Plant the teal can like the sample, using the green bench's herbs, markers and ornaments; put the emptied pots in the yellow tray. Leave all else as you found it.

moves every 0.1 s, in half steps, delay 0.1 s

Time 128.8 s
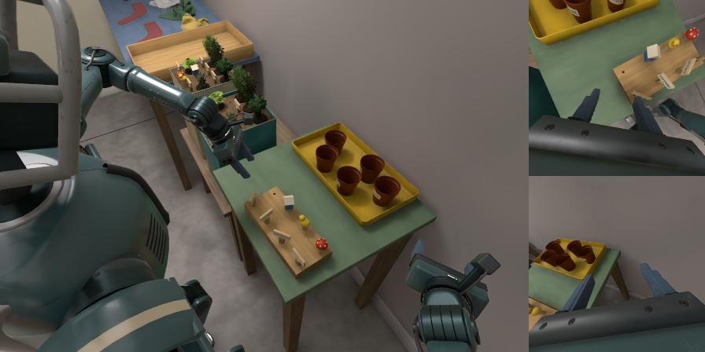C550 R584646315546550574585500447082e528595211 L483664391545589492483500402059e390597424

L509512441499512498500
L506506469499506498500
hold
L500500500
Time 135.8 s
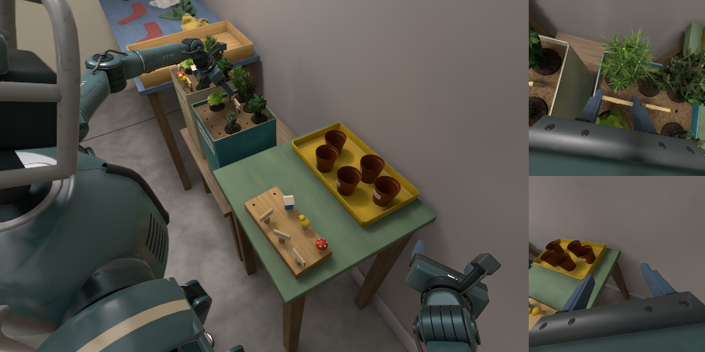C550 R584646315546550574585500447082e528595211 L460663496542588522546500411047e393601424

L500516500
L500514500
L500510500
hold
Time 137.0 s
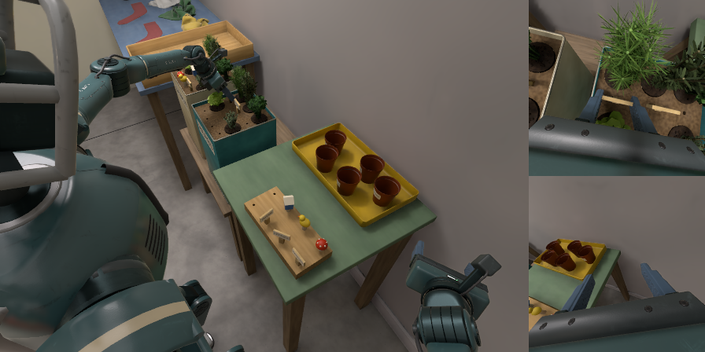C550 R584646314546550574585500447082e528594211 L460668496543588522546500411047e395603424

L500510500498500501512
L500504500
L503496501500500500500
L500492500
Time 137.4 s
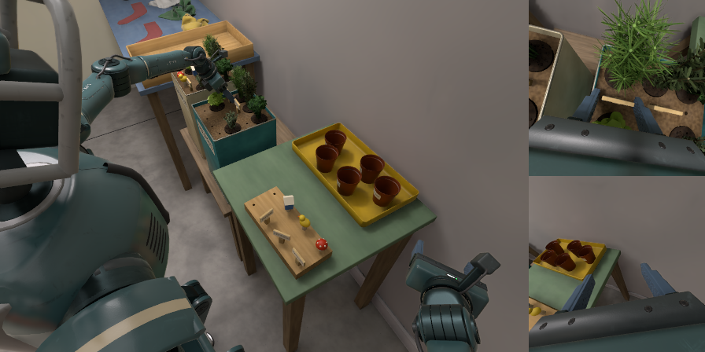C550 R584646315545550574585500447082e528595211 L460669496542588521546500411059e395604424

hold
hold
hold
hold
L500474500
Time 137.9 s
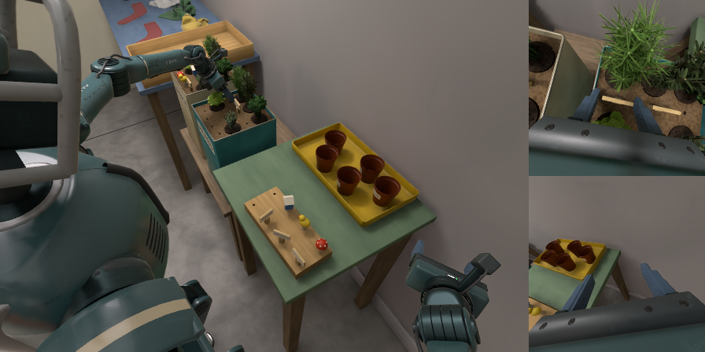C550 R584646315545550574585500447082e528595211 L460668496542588521546500411059e395603424

L502444499
L501420497
L505408488
L516430457e462460500
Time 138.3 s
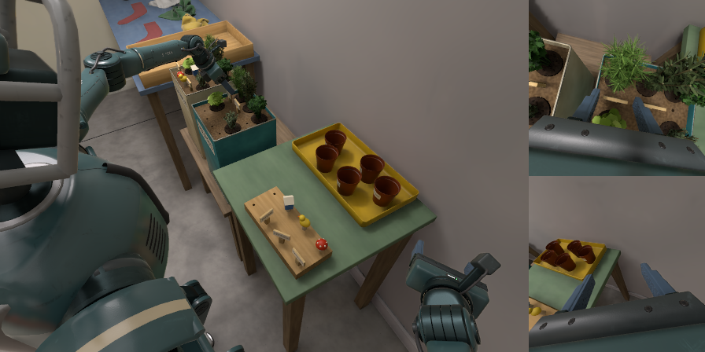C550 R584646315546550574585500447082e528595211 L460657495542588522546500411059e392598424

L528460426498500501500e451468497
L534490407498498501500
L535506401
L538512398498500501500
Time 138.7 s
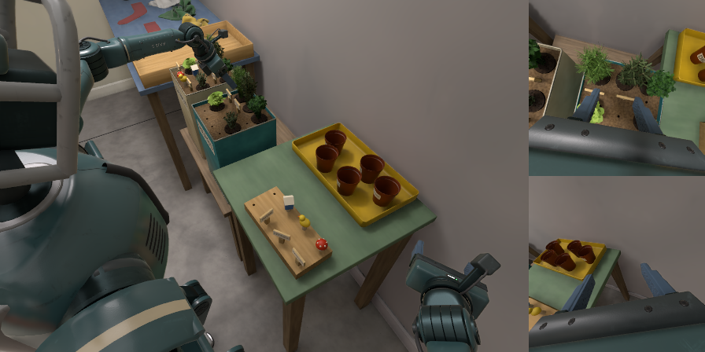C550 R584646315545550574585500447082e528595211 L465647481541588522546500411059e383592423

L538514398498500501500
L537514396498498501500
L537514396496498502500
L537514396e517496502
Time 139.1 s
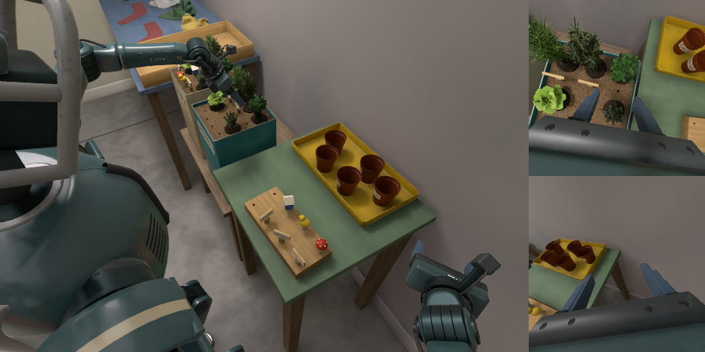C550 R584646315545550574585500447082e528595211 L473650458540589522547500412059e379592423

L538514398498498501500e525492505
L538512398499498503500
L538514398
L536514399498498501500
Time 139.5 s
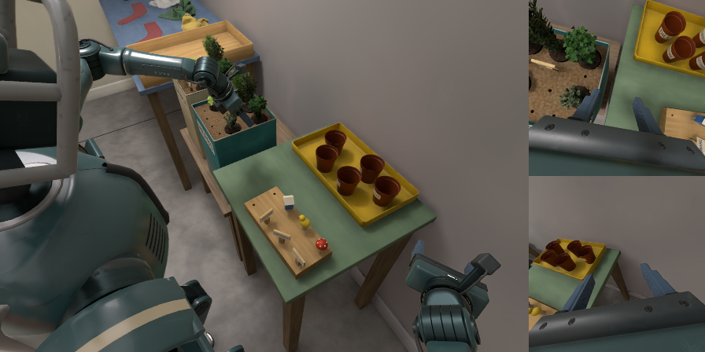C550 R584646315546550574585500447082e528594211 L480653435538590522548500412059e385591424

L536514399
L536514399496498502500e564498500
L537512396
L536512399
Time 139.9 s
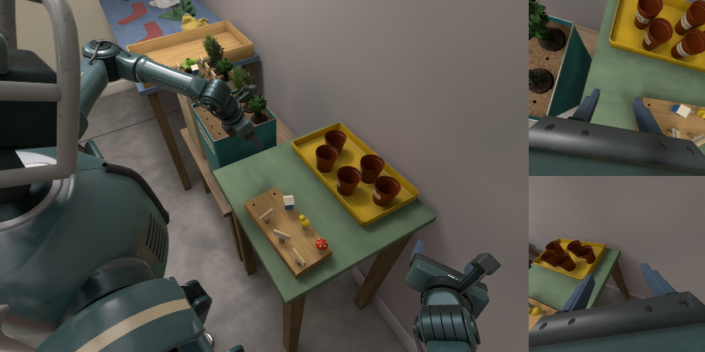C550 R584646315546550574585500447082e528595211 L488656412537590521549500413059e397592424

L535514397498498501500
L537514396
L536514399499498503500e593510475
L535512397e594508468
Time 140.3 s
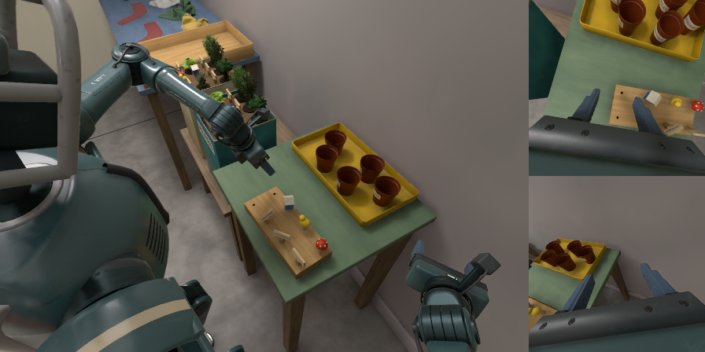C550 R584646315546550574585500447082e528595211 L495659389536591521551500414059e416594422

L535512397498500501500e592510460
L536514399496498502500
L536514399
L535512397
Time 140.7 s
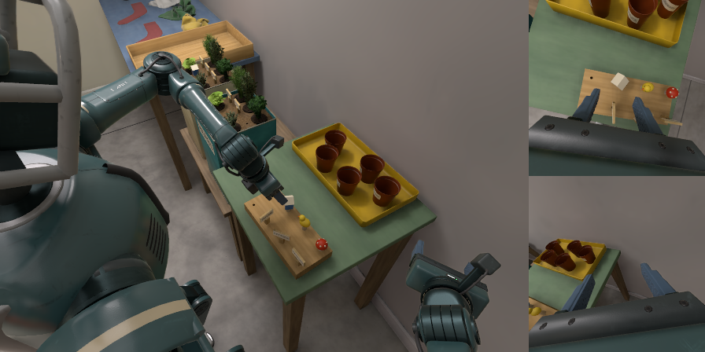C550 R584646315546550574585500447082e528595211 L503662366534592521552500414059e437597412

L534512400498500501500
L534512402499498503500
L533512405
L526510422498500501500
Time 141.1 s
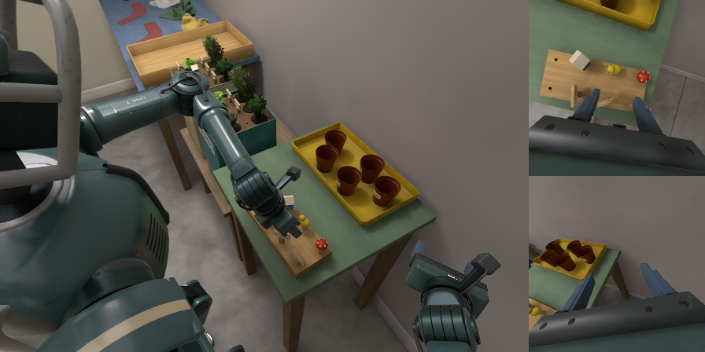C550 R584646315546550574585500447082e528595211 L510665344533592521553500415059e454602396

L519508442e532504451
L512504471
hold
hold
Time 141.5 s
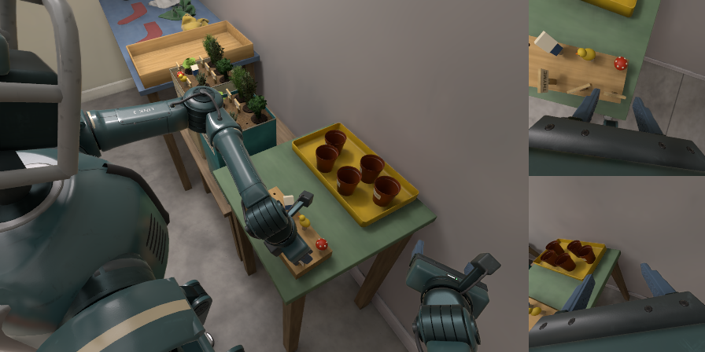C550 R584646315546550574585500447082e528595211 L514666331532592520553500415059e461603385

hold
hold
L502516504
L501532506500498500500
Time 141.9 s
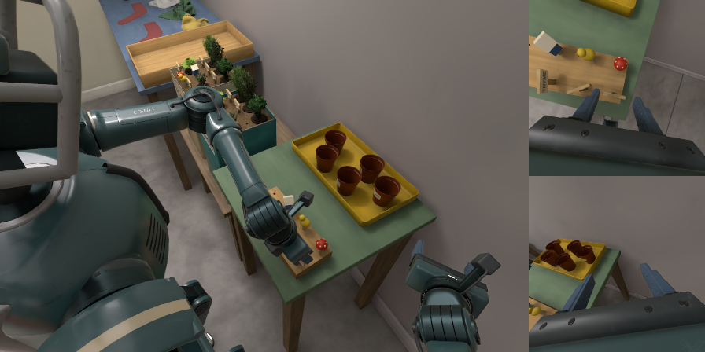C550 R584646315545550574585500447082e528595211 L514666331532592520553500415059e461603385

L500540504
L501542502
L500540500
L500536500
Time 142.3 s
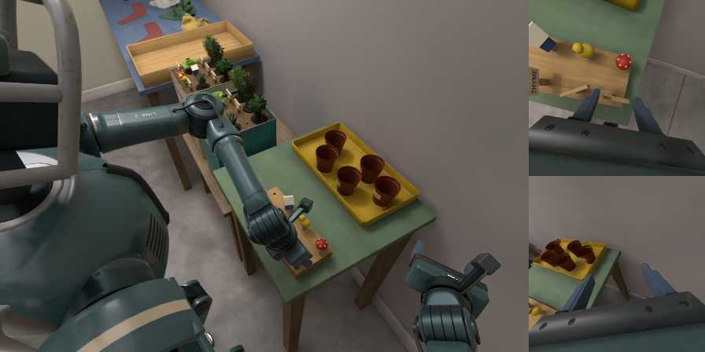C550 R584646315545550574585500447082e528595211 L515675332532592520553500415059e461608385

L500522500
hold
hold
L500498500500500500482
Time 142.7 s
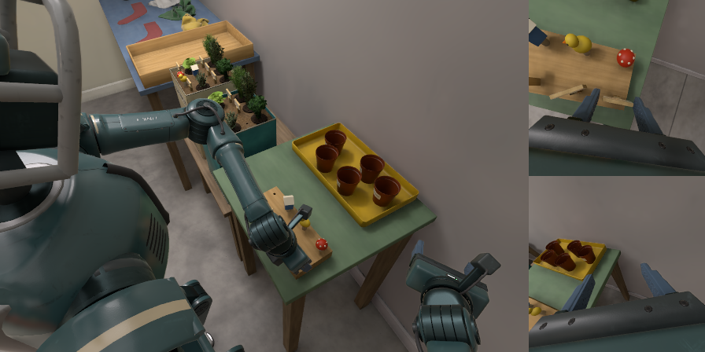C550 R584646315545550574585500447082e528595211 L515680332532592520553500415059e461611384

hold
L500500500
hold
hold
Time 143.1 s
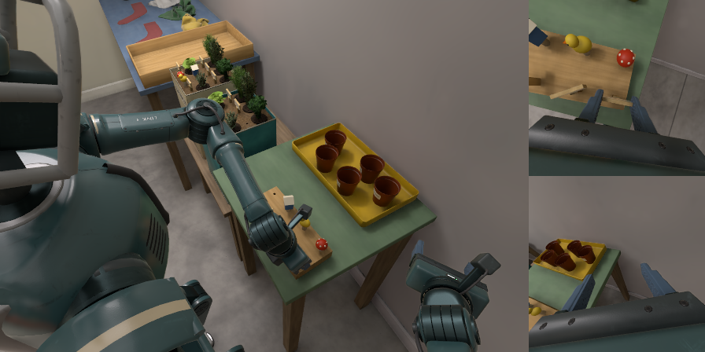C550 R584646315546550574585500447082e528595211 L515679332532592520553500415047e461610384

L500500500500500500492
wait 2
L500476500
L500448500
L500422500
L502406504
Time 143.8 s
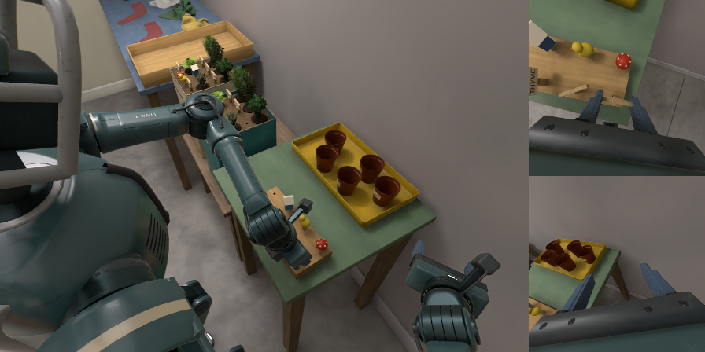C550 R584646315545550574585500447082e528595211 L515672331532592520553500415047e461608385

L498404513
L491412530
L482450560500502500500
L473486589
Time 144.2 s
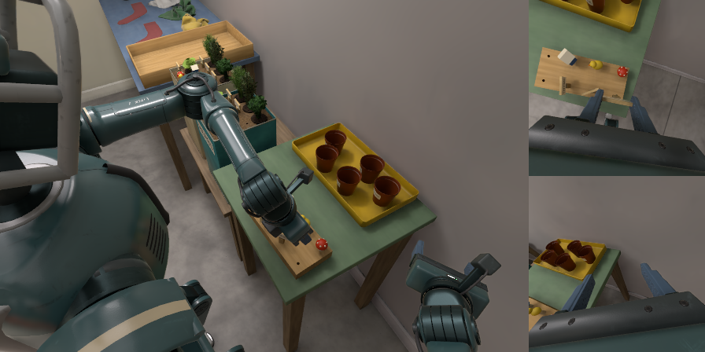C550 R584646315545550574585500447082e528595211 L513652336533592520553500415047e460597390

L470502600500502500500e433488575
L468504601500502500500
L468504601
L468506601500502500500
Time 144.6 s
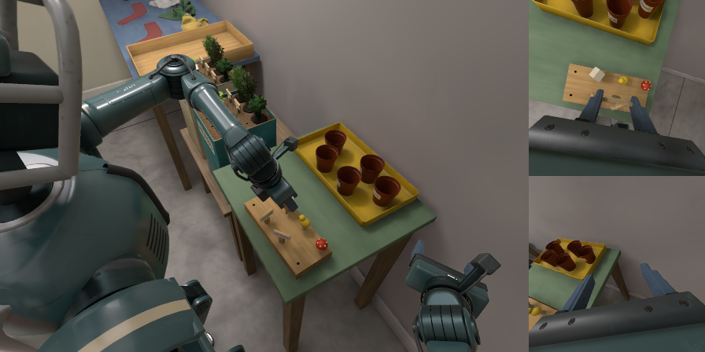C550 R584646315545550574585500447082e528595211 L507652358533592519552499414047e445594406

L468506601
L470504600501502502500
L470504600
L468504601e419492530
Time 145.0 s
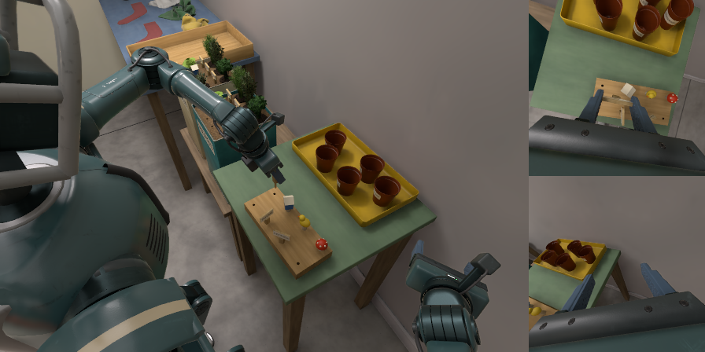C550 R584646315545550574585500447082e528595210 L501653381533593519550500414047e427595418

L468504601500502500500
L470502600
L468502601502502499500
L468504601
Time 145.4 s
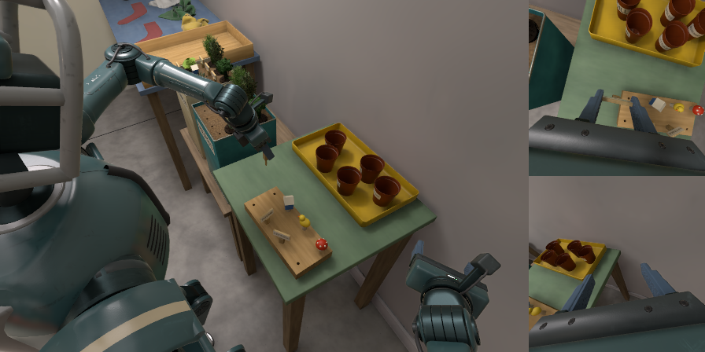C550 R584646315545550574585500447082e528595210 L494653404533593518549499413047e409594423

L468504601e443496504
L469504599500502500500e451494502
L469504599
L467504599501502502500
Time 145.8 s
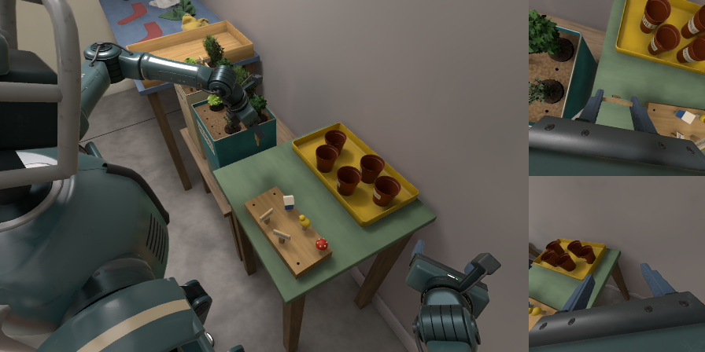C550 R584646315546550574585500447082e528595211 L488654426534592518548499412047e396594424

L468502601
L470504600500502500500
L470504596
L472506590502502499500
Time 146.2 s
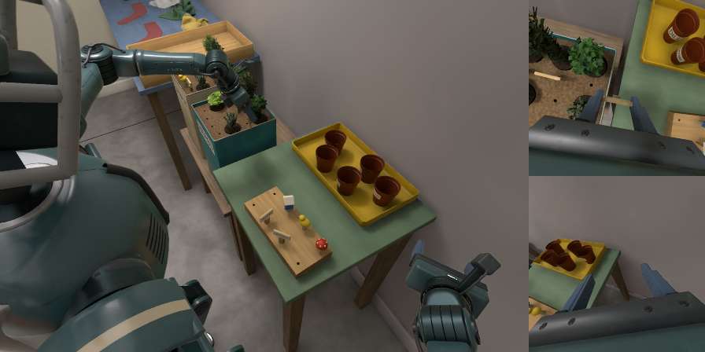C550 R584646315545550574585500447082e528595211 L481655449534593517547499412047e390595424

L480518563
L489528535
L496520514
hold
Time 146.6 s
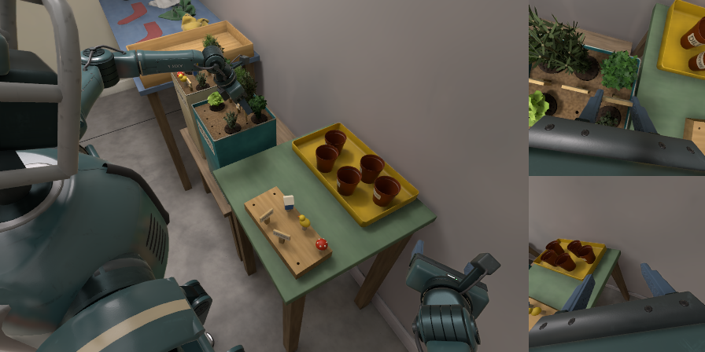C550 R584646315545550574585500447082e528595211 L478659461534592517546500411047e389597424

hold
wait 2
L502502499
L502504499498502501500
L500508500
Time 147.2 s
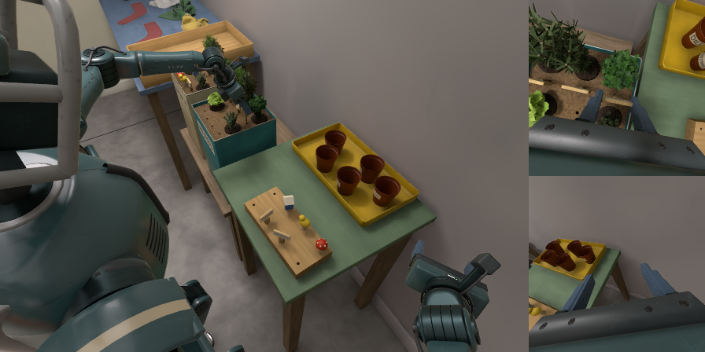C550 R584646315546550574585500447082e528595211 L478659461534592518546500411047e389597424

L500510500
L500510500
L500510500
L500512500
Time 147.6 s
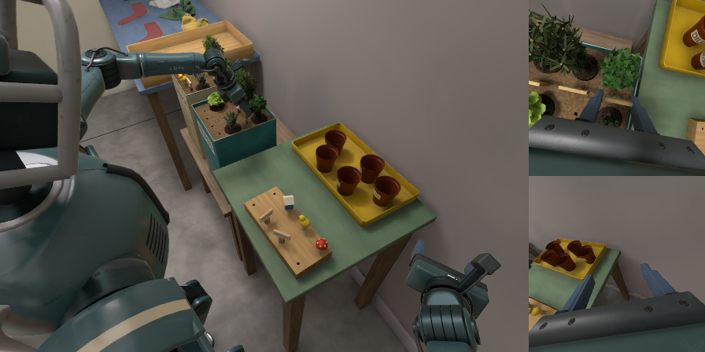C550 R584646315546550574585500447082e528595211 L478661461534593516545499411047e390598424

L500514500
L499514498
L499514498
L499516498e505496502
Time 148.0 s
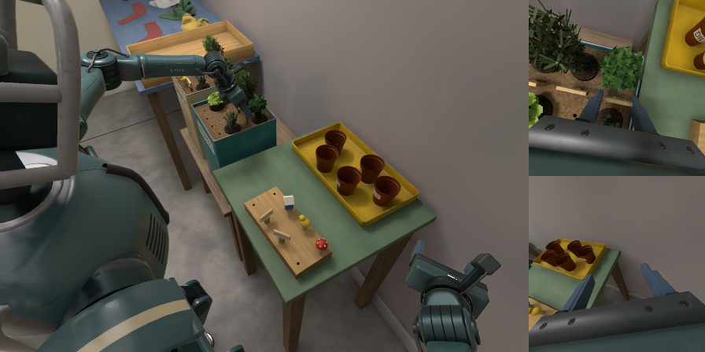C550 R584646315546550574585500447082e528595211 L478663461534592517545500411047e390598424

Le505496502
L499506498
hold
hold
L499512498
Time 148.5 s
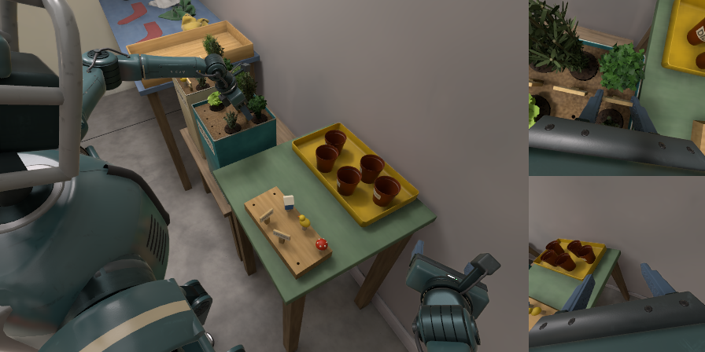C550 R584646315545550574585500447082e528595210 L478665461534592517545500411047e391598424

L499522498
L499526498
L499526498
hold
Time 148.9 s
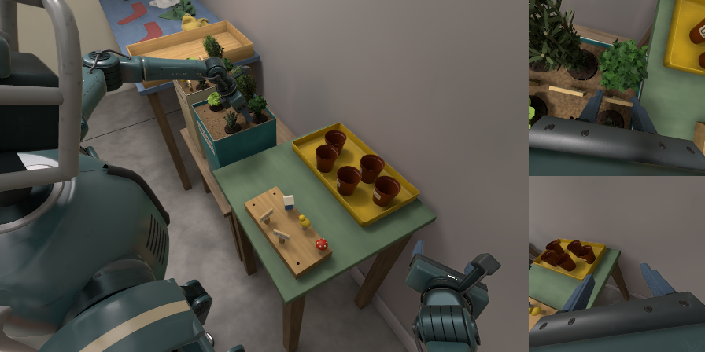C550 R584646315546550574585500447082e528595210 L478668461534592517545500411047e391599424

L499516498499500503500
hold
hold
L499510498498500501512
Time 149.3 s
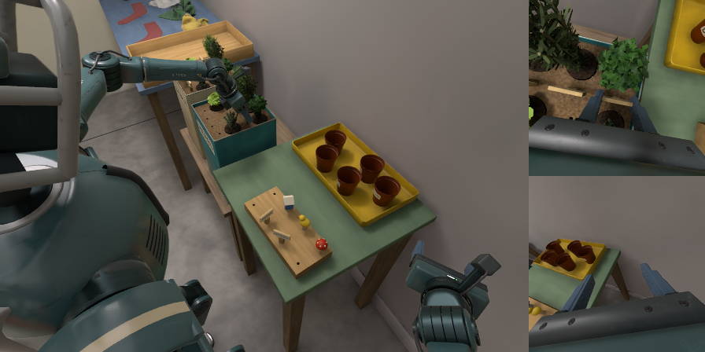C550 R584646314546550574585500447082e528595210 L478668461534592518545500411047e391599424

L499502498
L501496502
hold
hold
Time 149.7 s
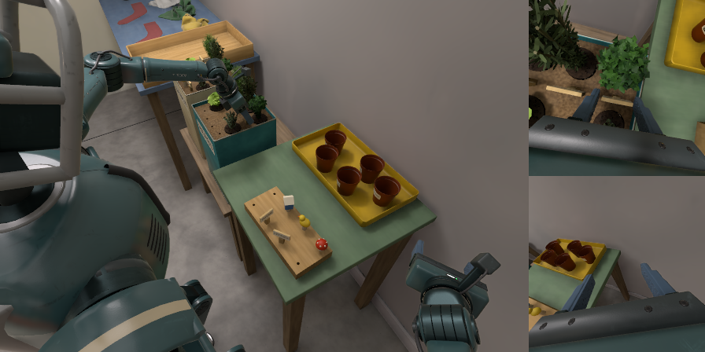C550 R584646315545550574585500447082e528595210 L478668461534593517545500411059e391599424

hold
hold
hold
L500474500
L503448496
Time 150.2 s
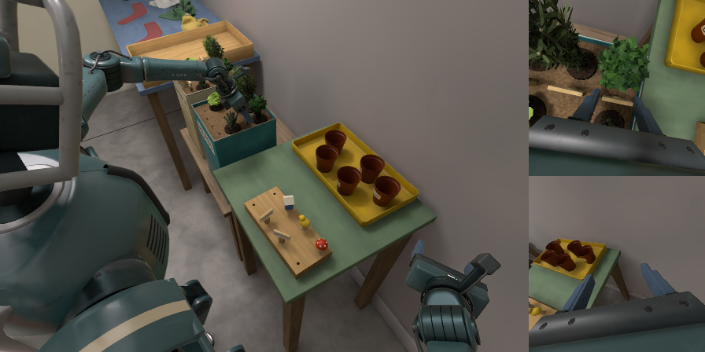C550 R584646315546550574585500447082e528595210 L478668461534593517545500411059e391599424

L508430482500502500500
L518428461502504499500
L527458433501508497500
L537494409501512497500
